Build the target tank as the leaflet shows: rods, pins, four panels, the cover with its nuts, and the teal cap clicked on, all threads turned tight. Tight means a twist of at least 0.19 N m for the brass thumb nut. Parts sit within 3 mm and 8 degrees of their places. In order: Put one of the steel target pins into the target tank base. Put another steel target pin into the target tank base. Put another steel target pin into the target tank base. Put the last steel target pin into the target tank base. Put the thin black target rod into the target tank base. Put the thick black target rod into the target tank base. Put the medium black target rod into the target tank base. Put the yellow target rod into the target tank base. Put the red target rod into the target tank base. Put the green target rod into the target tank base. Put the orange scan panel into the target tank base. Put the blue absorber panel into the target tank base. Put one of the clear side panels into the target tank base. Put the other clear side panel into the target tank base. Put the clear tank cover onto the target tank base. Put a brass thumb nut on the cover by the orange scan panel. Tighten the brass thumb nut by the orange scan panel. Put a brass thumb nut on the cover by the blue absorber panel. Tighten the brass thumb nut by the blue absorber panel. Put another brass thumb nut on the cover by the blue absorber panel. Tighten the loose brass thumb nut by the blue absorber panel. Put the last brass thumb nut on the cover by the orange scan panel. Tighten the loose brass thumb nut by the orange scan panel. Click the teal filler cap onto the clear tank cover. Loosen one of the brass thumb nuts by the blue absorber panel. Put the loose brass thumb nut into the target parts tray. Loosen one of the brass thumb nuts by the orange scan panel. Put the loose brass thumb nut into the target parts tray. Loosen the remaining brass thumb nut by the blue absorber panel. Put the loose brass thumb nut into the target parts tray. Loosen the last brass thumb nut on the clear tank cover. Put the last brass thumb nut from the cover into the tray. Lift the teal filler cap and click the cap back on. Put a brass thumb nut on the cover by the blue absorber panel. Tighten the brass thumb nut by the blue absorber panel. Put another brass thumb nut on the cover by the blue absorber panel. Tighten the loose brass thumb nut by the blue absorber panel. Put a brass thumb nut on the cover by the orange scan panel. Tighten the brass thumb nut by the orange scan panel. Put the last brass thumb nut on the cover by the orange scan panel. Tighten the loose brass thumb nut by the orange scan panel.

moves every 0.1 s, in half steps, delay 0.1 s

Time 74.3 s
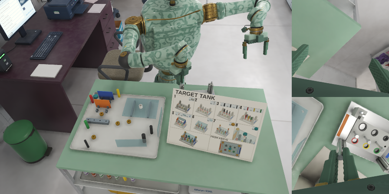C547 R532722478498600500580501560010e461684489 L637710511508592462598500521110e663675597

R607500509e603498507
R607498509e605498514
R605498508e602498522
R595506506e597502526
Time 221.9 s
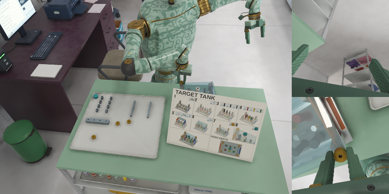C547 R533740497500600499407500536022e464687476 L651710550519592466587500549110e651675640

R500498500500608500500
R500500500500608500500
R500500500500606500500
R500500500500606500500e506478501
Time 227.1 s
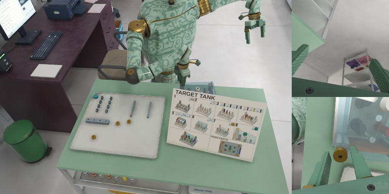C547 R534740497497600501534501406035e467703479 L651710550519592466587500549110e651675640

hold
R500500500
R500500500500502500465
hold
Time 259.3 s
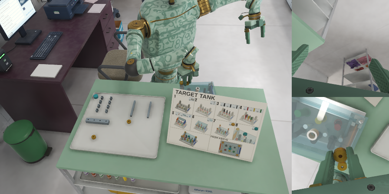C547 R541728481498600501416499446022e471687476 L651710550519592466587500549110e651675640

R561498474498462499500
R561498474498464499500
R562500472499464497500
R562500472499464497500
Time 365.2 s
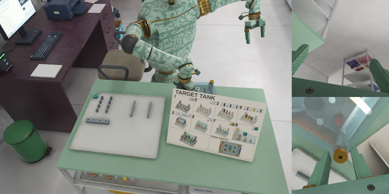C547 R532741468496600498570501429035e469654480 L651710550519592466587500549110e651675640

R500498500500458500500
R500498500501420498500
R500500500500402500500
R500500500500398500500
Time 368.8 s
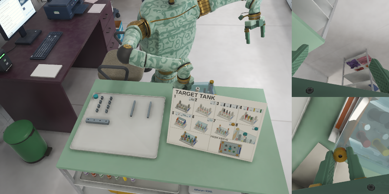C547 R532741468499600498586502552022e463666478 L651710550519592466587500549110e651675640

R499500502500608500500
R499500502500608500500
R499500502500602500500
R499500502500590500500
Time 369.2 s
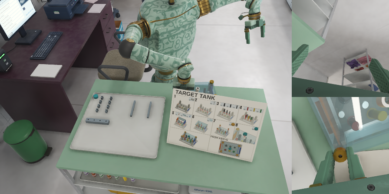C547 R532741468498600498597502474022e466659479 L651710550519592466587500549110e651675640

R499500502500574500500
R501500503500558500500
R501500503500534500500
hold
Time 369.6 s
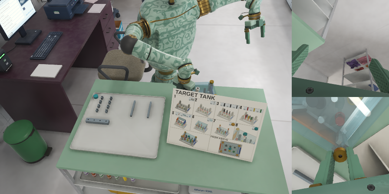C547 R532741468497600498572501430022e469655480 L651710550519592466587500549110e651675640

hold
R501500503500498500513
hold
hold
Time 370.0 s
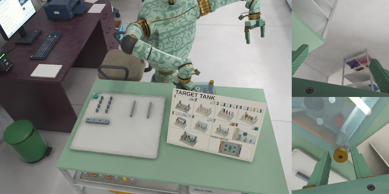C547 R532741468497600498570501429035e469654480 L651710550519592466587500549110e651675640

R498498499500500500500
R498498499500494500500
R500498500500458500500
R500500500500418500500
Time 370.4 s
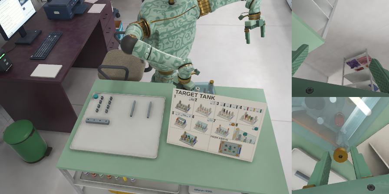C547 R532741468497600498574501433035e469655480 L651710550519592466587500549110e651675640

R500500500500402500500
R500500500500400500500
R499500502500398500500
R499500502500398500500
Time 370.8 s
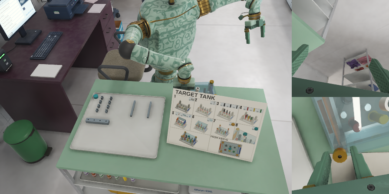C547 R532741468498600498600502499035e466660479 L651710550519592466587500549110e651675640

R500498500500398500500
R500498500500398500500
R500500500500398500500e493522497
R499500502500400500500
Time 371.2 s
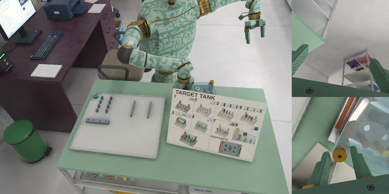C547 R532741468499600498572501569035e463667477 L651710550519592466587500549110e651675640

R499500502500398500500
R499500502500398500500
R500500500500402500500
R500500500500408500500
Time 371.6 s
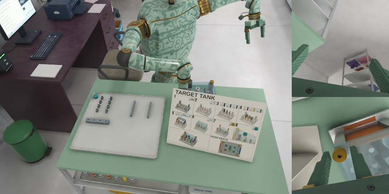C547 R532741468500600500505500600035e461672477 L651710550519592466587500549110e651675640

R499500502500418500500
R499500502500430500500
R499498502500448500500
R500498500500466500500
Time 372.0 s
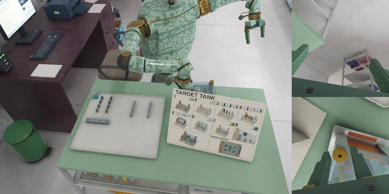C547 R532741468500600501450499586035e461676477 L651710550519592466587500549110e651675640

R500500500500482500500
hold
hold
R499498502500500500465
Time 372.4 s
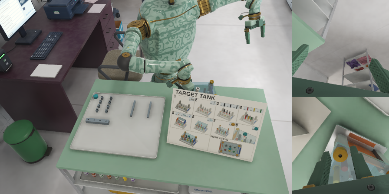C547 R532741468499600501440498580035e461677476 L651710550519592466587500549110e651675640

hold
hold
hold
R499500502500508500500
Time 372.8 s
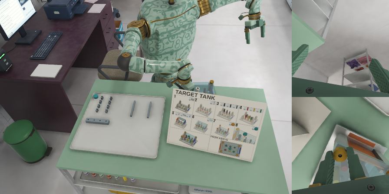C547 R532741468499600502440498580023e461677476 L651710550519592466587500549110e651675640

R498500499498546499500
R498500499498586499500
R496500500500606500500e501468503
R497500501502608501500
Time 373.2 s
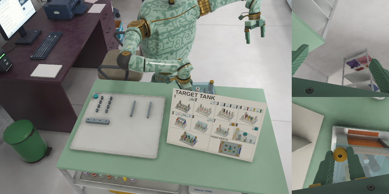C547 R532741468500600500479500598023e461675477 L651710550519592466587500549110e651675640

R499498502500608500500
R499498502500610500500
R499498502500610500500
R499498502500610500500
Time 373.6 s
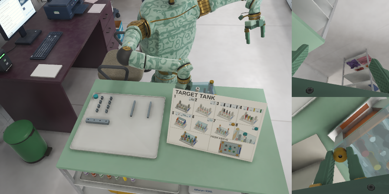C547 R532741468500600498557501582022e462669477 L651710550519592466587500549110e651675640

R499498502500610500500
R499498502500610500500
R499498502500608500500
R499498502500608500500
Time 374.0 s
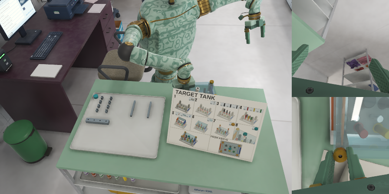C547 R532741468498600498599502514022e464663478 L651710550519592466587500549110e651675640

R499498502500602500500
R499498502500592500500
R501498503500574500500
R501498503500558500500
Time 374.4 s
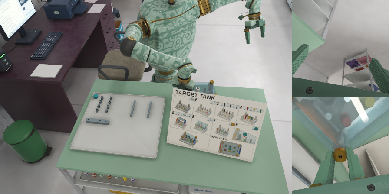C547 R532741468497600498583501445022e467657479 L651710550519592466587500549110e651675640

R501498503500532500500
R501498503500510500500
hold
hold
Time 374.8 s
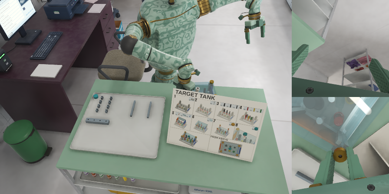C547 R532741468496600498570501429022e469655480 L651710550519592466587500549110e651675640

R501498503500498500513
hold
hold
R500500500500500500500
R498500499500478500500
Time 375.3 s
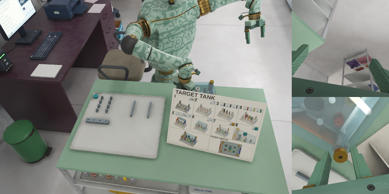C547 R532741468496600498571501429035e469655480 L651710550519592466587500549110e651675640

R498500499500436500500e489516495
R499500502500408500500
R499498502500400500500
R500498500500398500500
